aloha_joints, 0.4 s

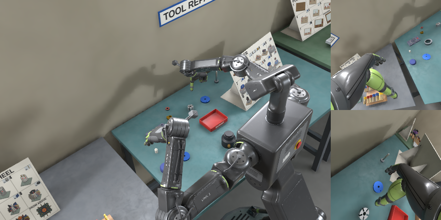R joints 96 11 -122 41 -96 92 -62, 639 -261 989, 0 0 -100, 1 -100 0, 92, tips 15 -7 124, 24 100 126, 6 101 125, -10 40 66, -21 39 59. L joints 104 88 -47 131 103 -106 44, 290 342 1248, 0 0 -100, -100 0 0, 96, tips 15 12 123, 21 -106 124, 4 -106 125, -13 -107 122, -28 -104 102. Torso joints 471. Base. Camera -375 882 2266, 55 -47 -69, -72 -69 -10
[1.815, 1.540, -0.818, 2.278, 1.796, -1.843, 0.765, 1.00, 0.015, 0.012, 0.123, 0.021, -0.106, 0.124, 0.004, -0.106, 0.125, -0.013, -0.107, 0.122, -0.028, -0.104, 0.102, 1.675, 0.189, -2.126, 0.714, -1.668, 1.605, -1.080, 0.96, 0.015, -0.007, 0.124, 0.024, 0.100, 0.126, 0.006, 0.101, 0.125, -0.010, 0.040, 0.066, -0.021, 0.039, 0.059, 0.471, 0.000, 0.000, 0.000]

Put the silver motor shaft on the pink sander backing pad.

[1.815, 1.538, -0.819, 2.278, 1.795, -1.844, 0.766, 1.00, 0.015, 0.012, 0.123, 0.021, -0.106, 0.124, 0.004, -0.106, 0.125, -0.013, -0.107, 0.122, -0.028, -0.104, 0.102, 1.719, 0.279, -2.155, 0.907, -1.734, 1.554, -0.827, 0.96, 0.015, -0.006, 0.124, 0.024, 0.100, 0.126, 0.006, 0.101, 0.126, -0.010, 0.040, 0.066, -0.021, 0.039, 0.059, 0.471, 0.000, 0.000, 0.000]
